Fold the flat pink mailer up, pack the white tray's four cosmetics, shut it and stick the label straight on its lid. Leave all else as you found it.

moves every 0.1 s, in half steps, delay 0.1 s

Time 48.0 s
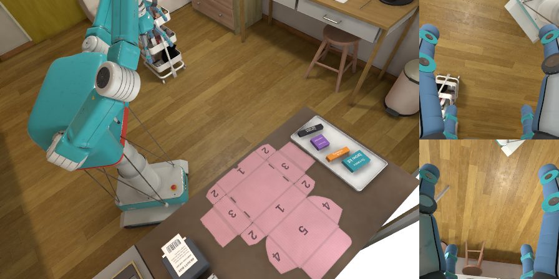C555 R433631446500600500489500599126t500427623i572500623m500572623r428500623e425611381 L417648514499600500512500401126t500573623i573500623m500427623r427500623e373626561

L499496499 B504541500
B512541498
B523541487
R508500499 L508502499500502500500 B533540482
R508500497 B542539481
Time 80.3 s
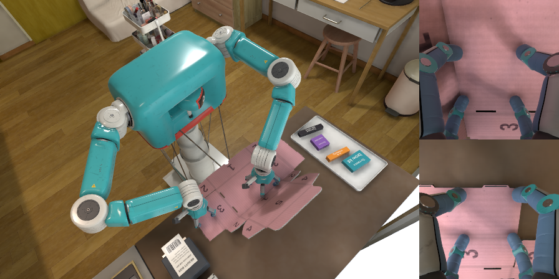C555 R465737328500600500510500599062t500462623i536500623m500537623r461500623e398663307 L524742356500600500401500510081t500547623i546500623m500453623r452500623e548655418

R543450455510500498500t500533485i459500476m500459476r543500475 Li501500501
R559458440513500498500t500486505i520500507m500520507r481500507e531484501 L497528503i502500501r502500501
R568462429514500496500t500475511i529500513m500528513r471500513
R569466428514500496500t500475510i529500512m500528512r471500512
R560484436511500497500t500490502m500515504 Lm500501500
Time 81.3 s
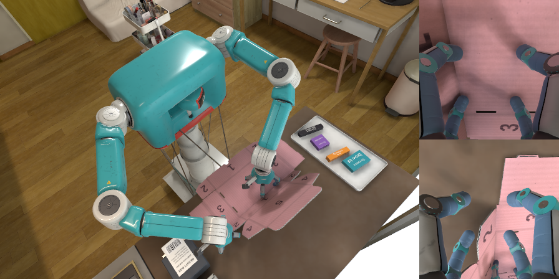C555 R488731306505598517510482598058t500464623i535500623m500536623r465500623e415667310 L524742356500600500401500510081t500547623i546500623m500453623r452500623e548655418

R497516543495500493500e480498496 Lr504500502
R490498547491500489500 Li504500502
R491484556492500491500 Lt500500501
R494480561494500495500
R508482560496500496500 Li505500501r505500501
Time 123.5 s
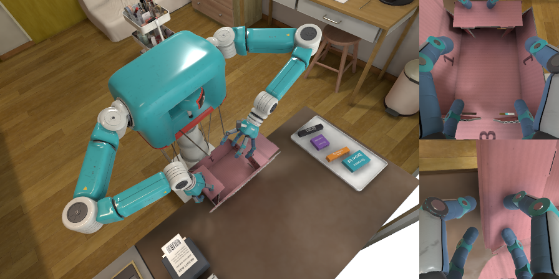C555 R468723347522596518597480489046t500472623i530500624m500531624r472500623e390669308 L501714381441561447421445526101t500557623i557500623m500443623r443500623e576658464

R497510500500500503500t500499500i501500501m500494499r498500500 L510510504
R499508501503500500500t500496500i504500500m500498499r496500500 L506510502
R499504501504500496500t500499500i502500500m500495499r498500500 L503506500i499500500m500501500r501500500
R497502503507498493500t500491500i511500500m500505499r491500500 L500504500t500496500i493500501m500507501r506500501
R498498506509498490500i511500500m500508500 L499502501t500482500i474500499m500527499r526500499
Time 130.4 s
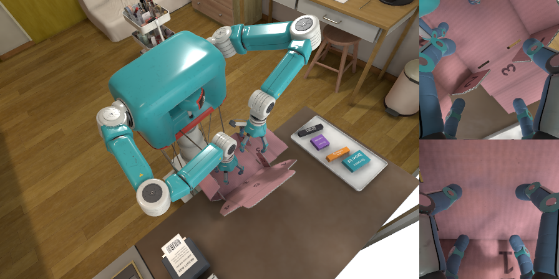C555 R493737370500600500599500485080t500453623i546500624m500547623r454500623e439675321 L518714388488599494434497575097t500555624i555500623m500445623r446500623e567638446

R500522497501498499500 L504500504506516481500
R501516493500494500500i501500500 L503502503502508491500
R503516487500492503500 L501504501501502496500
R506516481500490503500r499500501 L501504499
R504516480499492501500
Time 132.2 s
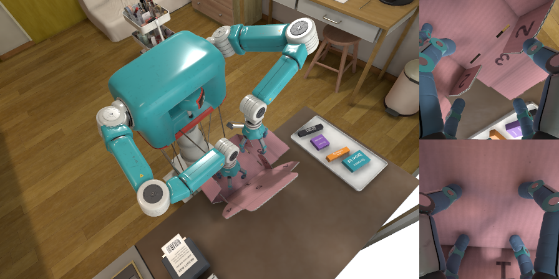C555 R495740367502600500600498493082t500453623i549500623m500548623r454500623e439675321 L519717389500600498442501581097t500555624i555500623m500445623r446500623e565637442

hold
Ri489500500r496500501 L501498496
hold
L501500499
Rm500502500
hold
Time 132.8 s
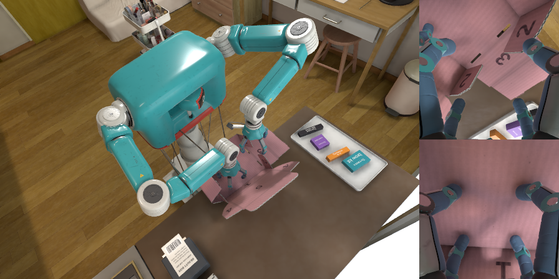C555 R495740367502600500600498493082t500453623i546500623m500548623r454500623e439675321 L519717389500600498442501581097t500555624i555500623m500445623r446500623e565637442

Rr495500500 L501498499500502500500
L503500500
Ri492500501r495500501 L506504500500504500500
Rm500501500r495500501 L507510501500506500500
L510514501500508500500
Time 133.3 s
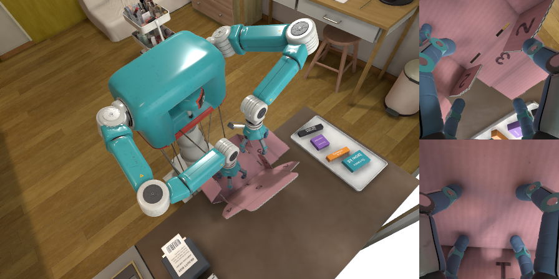C555 R495740367502600500600498493082t500453623i546500623m500548623r453500623e439675321 L520718389500600498444502583097t500555624i555500623m500445623r446500623e565638442

L510514501500508500500
L507514501t500499500e503502503
Ri493500500m500500501 L504514501500502500500t500492499i491500500m500510500r510500500
L501512499500502500500t500498500i498500500m500502500r502500500
Rm500499500 L501510499t500491500i487500500m500513500r513500500
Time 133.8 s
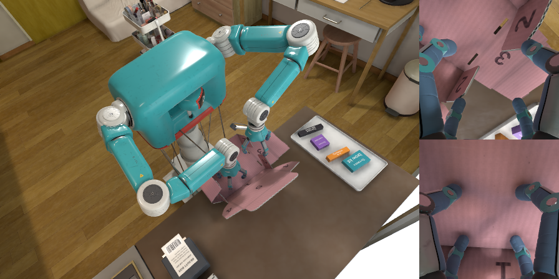C555 R495740367502600501600499493082t500453623i546500623m500548623r453500623e439675321 L522722390500600498448502585089t500551623i551500624m500449623r449500623e566639443

Ri494500501m500499500 L500508500t500484498i477500497m500523497r522500497
L500510500t500474495i464500491m500536491r536500491
L500506500500502500500t500473492i464500487m500536487r536500487
Rm500498500 L500502500t500489498i485500496m500515496r515500496
Ri495500500 L500500500t500518504i525500506m500475506r475500506
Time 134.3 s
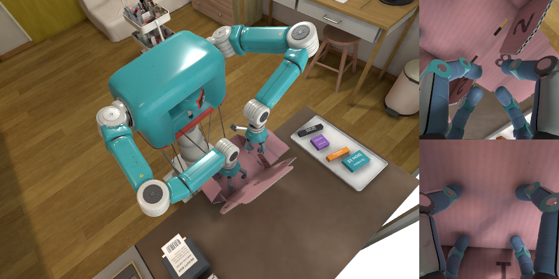C555 R495740367502600501600498494082t500453623i546500623m500548623r453500623e439675321 L522724390500600498449502586025t500523618i515500615m500485615r485500615e566641442

Lt500525506i534500509m500467509r466500509
hold
Ri495500501m500497501r495500502
Ri496500501 Lt500505500m500492500
R501498499500500500500r494500502 Lt500504500m500494500
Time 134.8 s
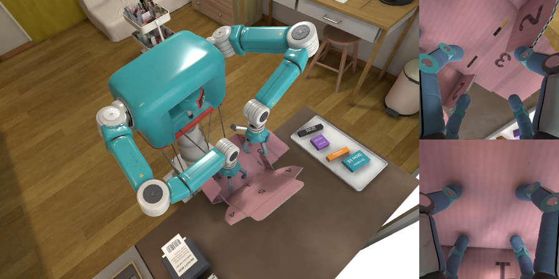C555 R495740367502600500600498493082t500453623i546500623m500548623r453500623e439675321 L522724390500600498449502586077t500545623i546500623m500455623r454500623e566641442

Rm500497500 Lt500504500m500495500
R500502500i499500500m500499499r496500500 Lm500496500
Ri503500499m500501499r500500499 L499498501
hold
Ri505500500r502500499
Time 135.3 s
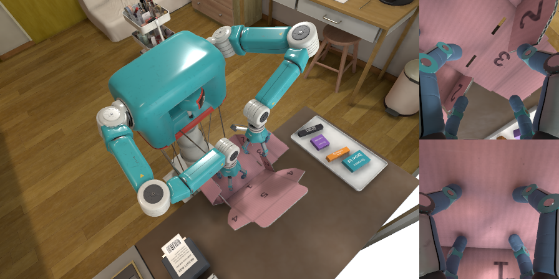C555 R496740366502600500600498493080t500453623i544500623m500546623r449500623e439675321 L522724390500600498449502586083t500548623i547500623m500452623r453500623e566641442

R497504500i505500500r502500500
R493512499r503500500
R491516498i505500500r503500500 L499500501t500500499m500499501
R493518499i505500501r503500500 Lt500499500
Rr504500500 Lm500500501
Rr504500501
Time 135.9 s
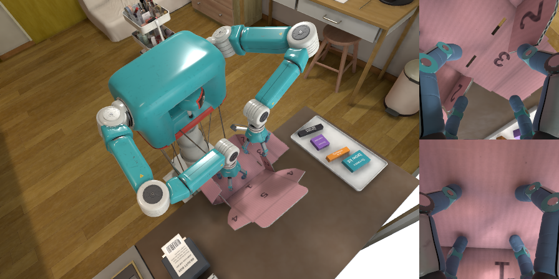C555 R496740366502600500600498493080t500453623i545500622m500547623r450500622e438675321 L522724390500600498449502586082t500547623i547500623m500452624r453500623e566641442

Ri506500501r505500501 Lm500501500
Rm500500501
Rt500501501i506500502r506500502
Ri506500502 L500496500m500501499
L500490500
Ri507500501r506500501 L501482499
R493518499 L501472499
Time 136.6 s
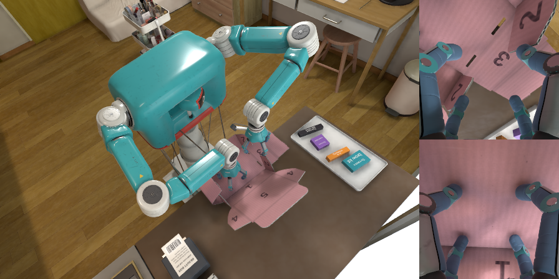C555 R496740366502600500600498493080t500453624i546500623m500547624r452500623e438675321 L522723390500600498449502586080t500547623i547500623m500453623r453500623e566641442

R497518495r507500500 L501466496
R501518487501498501500 L504472490
R507518477501496501500 L510482482500498500500
R515518468500494500500m500501500 L514490475
R519518461i501500501r501500501 L515496471500498500500
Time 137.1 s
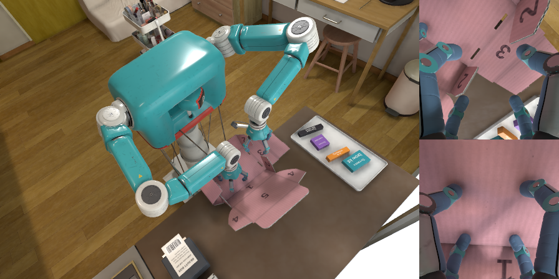C555 R497740363502600501600498496080t500453624i552500623m500546623r458500623e438675320 L523716387500600498448502585080t500547623i547500623m500453623r453500623e566638443

R519518458499496501500t500501500i498500501r498500502 L514498469500496500500
R519518458500494500500i496500501r496500502 L515498471
R517518459500494500500i493500500r493500501 L515498471500498500500
R515516462499496501500i491500500r491500501 L515500471500498500500
R511512470t500500499i490500500r489500501 L513500474500498500500
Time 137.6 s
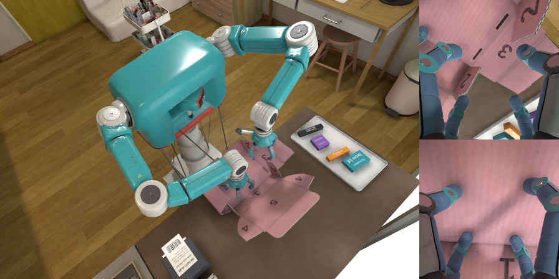C555 R503740354502600501600498500081t500453623i555500623m500547623r462500623e438674320 L527716379500600498446502584080t500547623i547500623m500453623r453500623e564639440

R506502478i489500500r488500501 L510498480500498500500
R499482492500504500500i489500500r487500501 L506498490
R493458505500508500500t500506500i494500500m500494500r503500501 L503498497
R491428516501510499500t500511501i494500500m500488500r511500500
R487414526504512496500t500505501i495500500r511500500e489454488 L497496500499498499500
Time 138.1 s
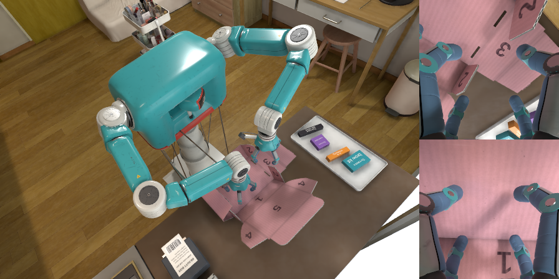C555 R503734351502600501600498497076t500456623i544500623m500545623r453500624e437672319 L529716376500600498445501584080t500547623i547500623m500453623r453500623e563640438

R480420541508510488500t500505500i495500500m500495500r505500499 L497498497500494500500
R469434558512508481500t500503500i495500500m500497500r504500499 L497500492500488500500
R462464576512502468500t500505499i494500499m500494499r507500499 L493500483500472500500e486494482
R457492588510496455500t500501500i499500500m500499500r501500500 L490500475500458500500
R454512591505494449500i499500500r501500500 L487500467500448500500
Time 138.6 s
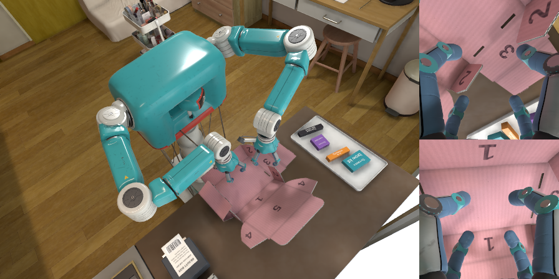C555 R496719366522597509597479491057t500465623i536500623m500535623r465500623e431665315 L528717373500600498433501574080t500547623i547500623m500453623r453500623e562640436

R461520583501494450500t500499500m500501500 L485500463499444501500
R471518565501496463500 L482502466499448501500
R483510541500498476500 L481506470500456500500
R491504519 L480508474500464500500
L477512477500470500500
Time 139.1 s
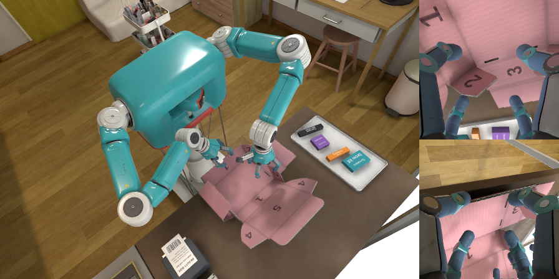C555 R489722383553584511585447493058t500464623i536500623m500535623r464500623e424679314 L523719363500600499406500533080t500547623i547500623m500453623r453500623e554642426

L479522481497474500500
L481538486497478500500e483516480
L487560491500482500500
L494574495500486500500
L497572497500490500500
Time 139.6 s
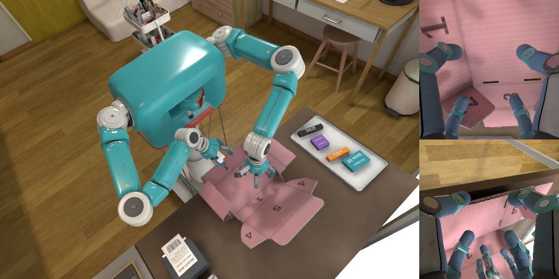C555 R489723383553584511585448493058t500464623i536500623m500535623r464500623e424679314 L519730359500600499401500515080t500547623i547500623m500453623r453500623e550646421

L500558500499492499500
L497544500
L499530501500500500500
L499520501
L500520503
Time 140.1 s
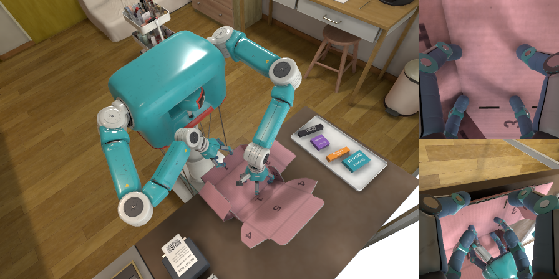C555 R489722383553584511585448494058t500464623i536500623m500535623r464500623e424679314 L519742359500600499401500510080t500547623i547500623m500454623r453500623e549656418

hold
Lm500499501
Lt500499500
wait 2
Lt500499501r501500502
R501498499 Lm500498500
R503498497 Lm500497500
hold
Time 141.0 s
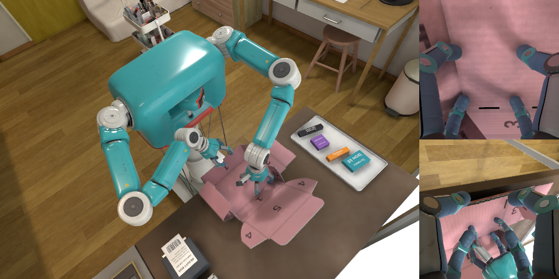C555 R489723383553584511585448494058t500464623i536500623m500535623r464500623e424679314 L519742359500600499401500510079t500547623i547500623m500454623r453500623e549656418

hold
R500506497499498499500
R499516492497496497500t500504500i496500500m500496500r504500500 Li499500500m500496500r501500502
R501526487497496497500i495500500m500495500r505500500
R503530484497496497500t500504500
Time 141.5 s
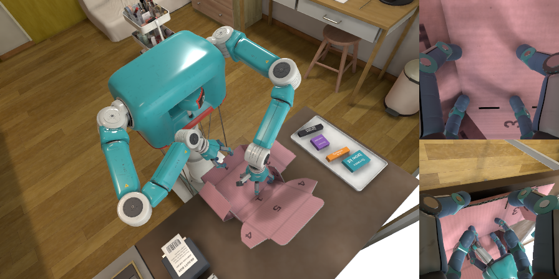C555 R489724382553584511585447495057t500464623i536500623m500535623r465500623e423680314 L519742359499600500401499510079t500547623i547500623m500454623r453500623e549656418

R506530484500496500500t500504500i495500500m500495500r505500500 Lt500499500
R509524487t500504500i495500500m500495500r505500500 Lm500495500
R508516491t500504500i495500500
R505510494t500504500i501500500m500495500r505500500
Rt500504500i502500500m500495500r505500500
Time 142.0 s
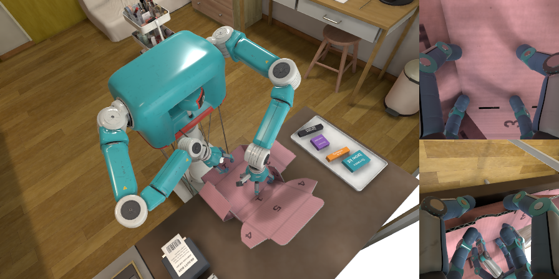C555 R491732379554584512584446498043t500471623i529500623m500527623r472500623e419684314 L519742359500600500401500510079t500547623i547500623m500454623r453500623e549656418

Rt500504500
Rt500504500m500495500r505500500 Lm500494500
Rt500504500m500495500r505500500 Lr502500502
Rt500504500m500495500r505500500 Li499500501
Rt500504500m500495500r505500500
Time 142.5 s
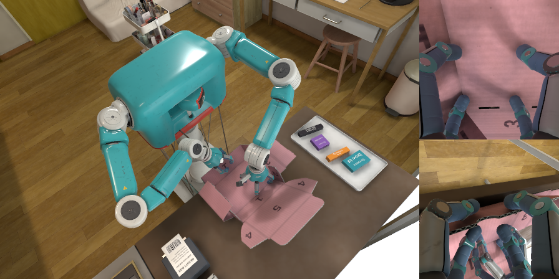C555 R491732378554584512584446498031t500477623i531500623m500522623r478500623e419684314 L519742359500600500401500510079t500547623i547500623m500454623r453500623e549656418

Rt500504500m500495500r505500500 Lm500493500
Rt500504500m500495500r505500500
Rt500504500m500495500r505500500
Rt500501500m500495500r505500500 Lr502500501
Rt500499500m500495500r505500500
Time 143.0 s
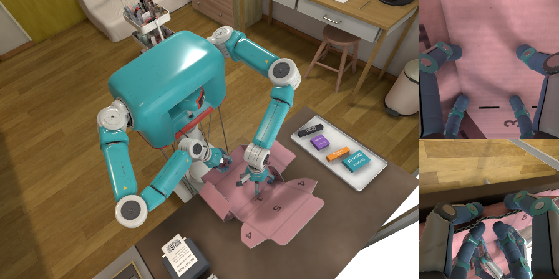C555 R491732379554584512584446498018t500483623i531500623m500514623r486500623e419684314 L519742359500600500401500510080t500547623i547500623m500454623r453500623e549656418

R501498499501500501500m500495500r505500500
R503498497503500503500m500495500r505500500 Li499500500
R505498494507500507500m500494500r506500500
R508496488516500515500m500494500r506500500
R514494481525500523500i499500500m500495499r505500499 Lm500493500
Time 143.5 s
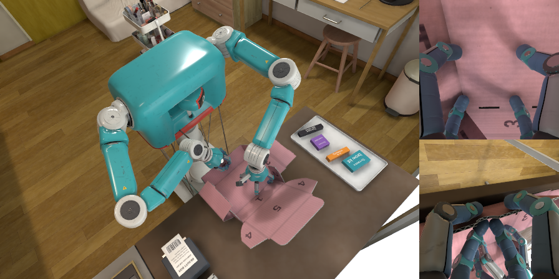C555 R491732378552584514586448497014t500481623i531500623m500508624r491500624e419683314 L519742359500600500401500510080t500547623i547500623m500454623r453500623e549656418

R517494478530500527500t500509496i486500496m500487491r513500491
R519496479528500525500t500521488i469500486m500472476r528500476
R515500484522502517500t500530478i458500471m500462458r538500458
R511502491515500510500t500527478i466500473m500462455r538500455
R504506498t500523482i476500483m500464460r537500459 L500514503
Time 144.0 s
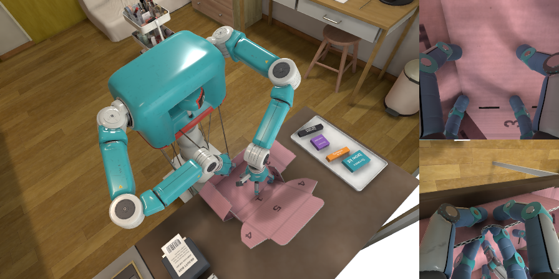C555 R495731373533587535594470486002t500490619i513500617m500504622r495500622e419678312 L519742359500600500401500510080t500547623i547500623m500453623r453500623e549656418

R500508503t500517488i484500490m500468470r532500469e504500501 L500506503t500495500i495500500m500501500r505500501
Rt500520485i480500486m500466464r535500464 L500484503t500488500i488500500m500511500r512500500e505482507
Rt500522482i477499483m500463459r537500458 L500456503497498500500t500488500i488500500e506466508
Rt500524481i475499481m500462456r538500456e504506501 L500424503497496500500t500488500i488500500m500512500r512500499e509448514
Ri475499481 L502408504496496502500t500488500i488500500m500512500r513500500
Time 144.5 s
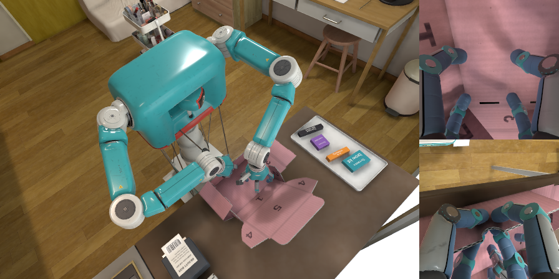C555 R496732373532587537595471485001t500490619i513500617m500505622r495500622e419677312 L519738359500600499400500510064t500538623i539500623m500460623r461500624e549653419

Ri475499481 L512408505489496512500t500488500i488500500m500512500r512500500
Ri475499481 L522420509483498522500t500487500i487500500m500512500r512500500
Ri476499481 L535442512472500534500t500494500i488500500m500513500r512500500
Ri476499481 L542462513463500545500t500494500i494500500m500506500r506500500
R497508503500500503500i476498481 L545482513458500551500t500496500i495500500m500506500r506500500
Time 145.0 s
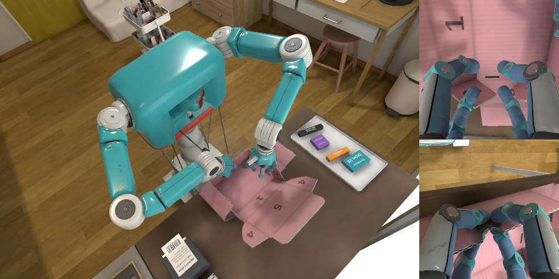C555 R496732373533587537594471486001t500490619i512500617m500505622r495500622e419677312 L525716360480596482402482509029t500521623i521500624m500478624r479500624e565646439

Ri476498481 L538496512458502551500t500493497i490500496m500510496r510500496e560576604
Ri476498481 L532510509459502546500t500482490i473500484m500526485r526500485e541584587
Rt499523481i476498482 L526516507465500539500t500501500i499500500m500501500r501500500
Rt499523481i476498482 L519514506477500525500t500505502i507500503r493500503
Rt499523481i476498482 L510508504487500515500t500508504
